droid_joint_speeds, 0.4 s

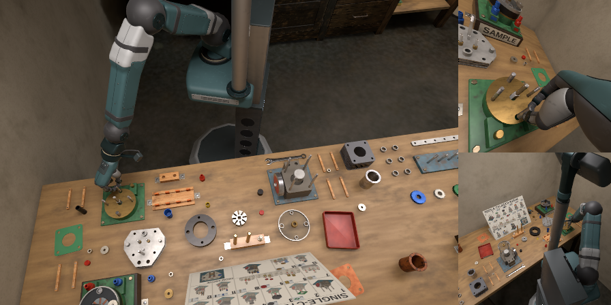R joints -63 46 99 -4 2, 324 564 88, -1 3 -100, 47 88 2, 1, tips 16 35 124, 16 57 125, 7 45 62. Torso joints 674. Base. Camera -157 865 1014, 10 -48 -87, -98 -18 -1

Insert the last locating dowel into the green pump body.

[0.00, 0.02, -0.01, -0.02, 0.00, 1.00, 0.000, 0.000, 0.000, 0.000, 0.000, 0.000, 0.000, 0.000, 0.000, 0.000, 0.000, 0.000, 0.000]
